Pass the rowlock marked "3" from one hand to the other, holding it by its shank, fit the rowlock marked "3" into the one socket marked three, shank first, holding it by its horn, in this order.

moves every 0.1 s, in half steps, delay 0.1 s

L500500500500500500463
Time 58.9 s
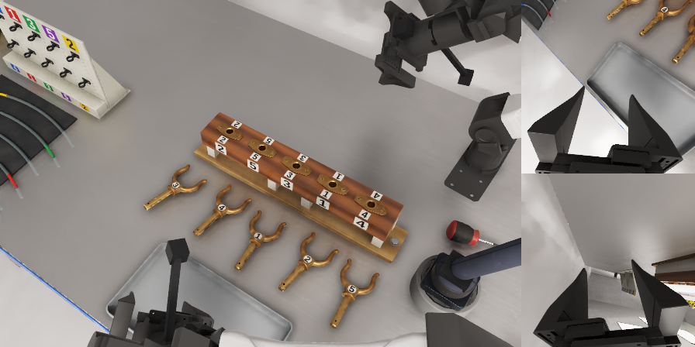C556 R552665425441570539481535408075 L457668307463579549590544498075

R500500500495506503500 L491498506
R500500500485518509500 L481494516498502502500
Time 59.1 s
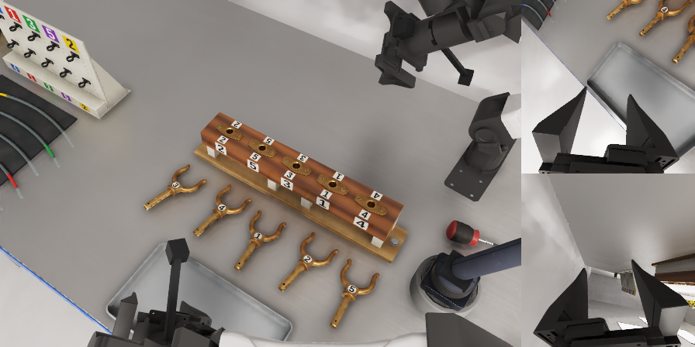C556 R552665426441570539481535408075 L457668307463579549590544498058

R500500500469536520500 L474494534500508500500
R500500500450560534500 L471494557501518496500
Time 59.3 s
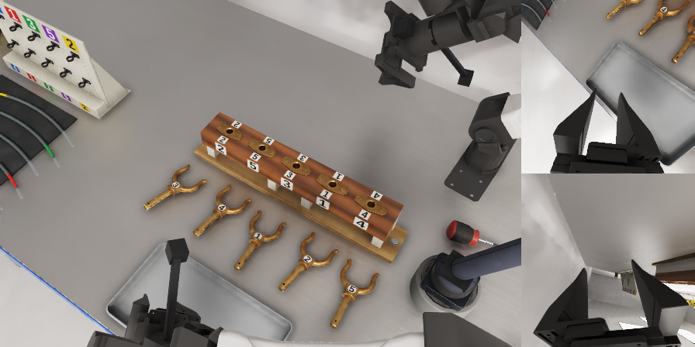C556 R552665426441570540478533408075 L458669308465579550591542497038

R498498498433576544500 L471494571502526491500
R493494493425586552500 L480498575499534486500
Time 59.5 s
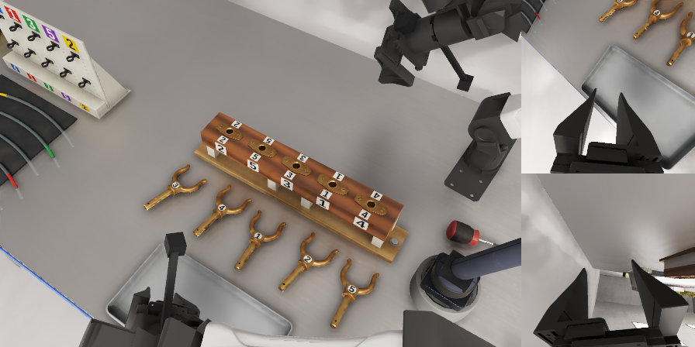C556 R554666426443571541464523410075 L457670312471581551592538492038

R486492491423586556500 L488506584498538482500
R484486489425582556500 L494512593497544476500
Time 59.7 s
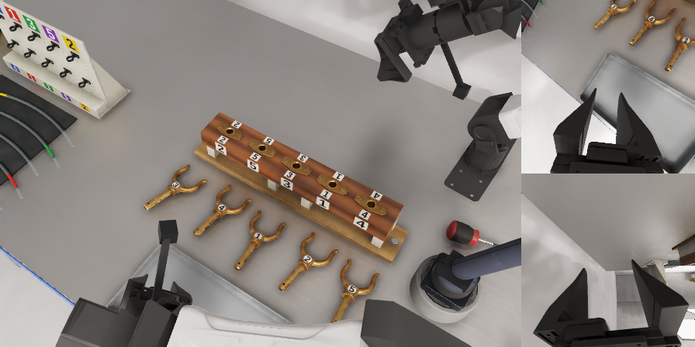C556 R554667427444571542445505417075 L456671317479583552593534485038

R480482482431574551500 L500516600496550472500
R474480473435562542500 L502518602496552468500
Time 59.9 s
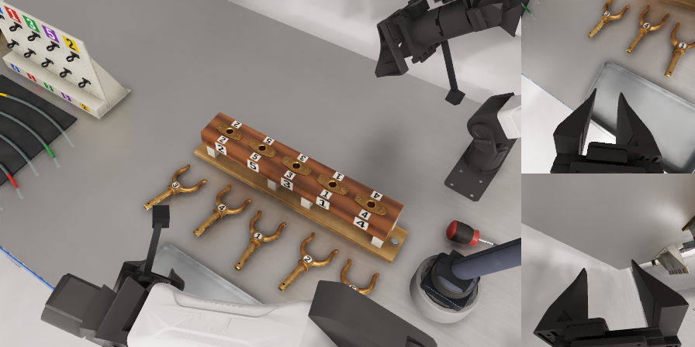C556 R554667427443571542430486430075 L455673323488584553593528475038

R467466456442552538500 L504518601495552466500
R464444440448546537500 L505518599495552464500
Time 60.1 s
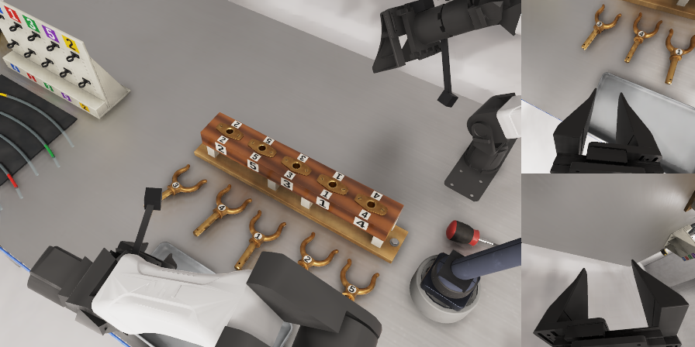C556 R553666426442571540423471443075 L453674331500585552591522464038

R455422425452540536500 L507518598495552462500
R444408411458534537500 L507516598495552462500
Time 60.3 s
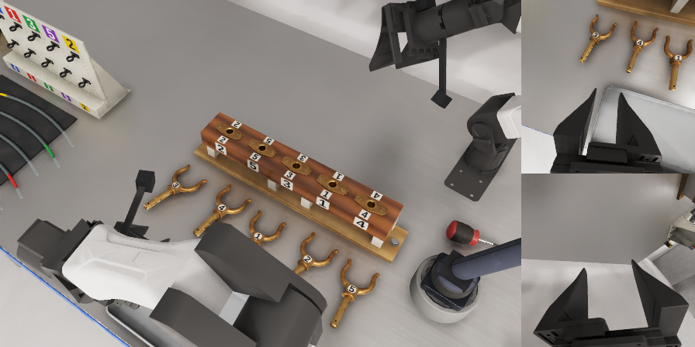C556 R550664422441571537421459454075 L451676339512586550587515453038

R443406409462528534500 L508516592495548464500
R450418412465522529500 L506514580496542468500
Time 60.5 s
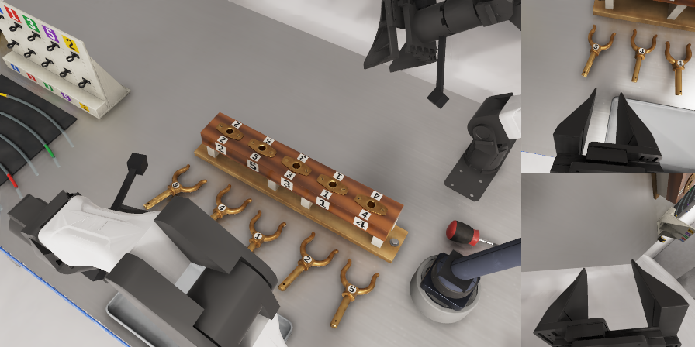C556 R545657415435569534424448460075 L449678347523585547582509443038

R463442428469518520500 L506512562497534474500
R473466446475514509500 L505510546498524480500
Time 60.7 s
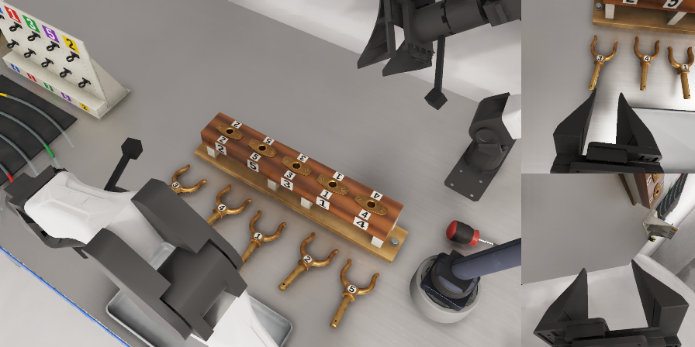C556 R541652407431566529428440465075 L447679354531584544577505436038

R483482467 L506506529499518486500
R491490485490510500500
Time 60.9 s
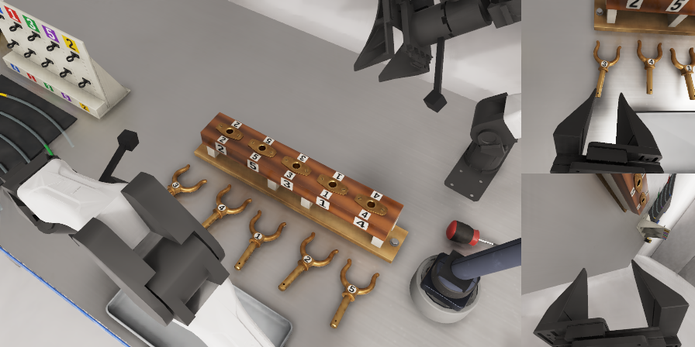C556 R539650403429566526429436469075 L446680358536584542573503432038

L514500507500508490500
R500492502 L515500505
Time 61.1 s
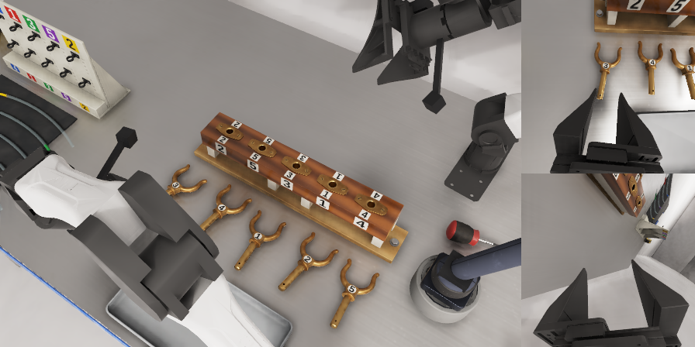C556 R538650401429566525429435472075 L446680359537583541572502431038

hold
L504512511499502496500
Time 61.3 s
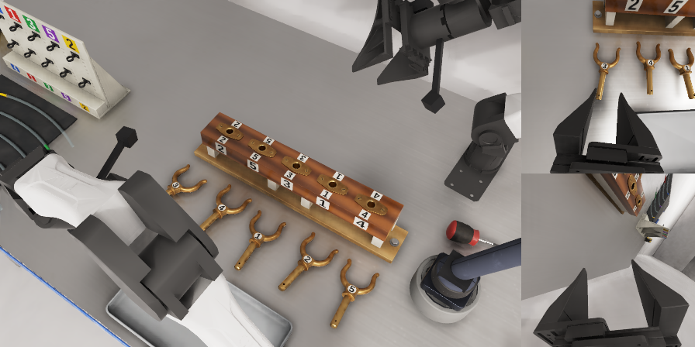C556 R538650402430566525429435473075 L447679358538583540572501430038

L492526522499500504500
L484542534497500507500
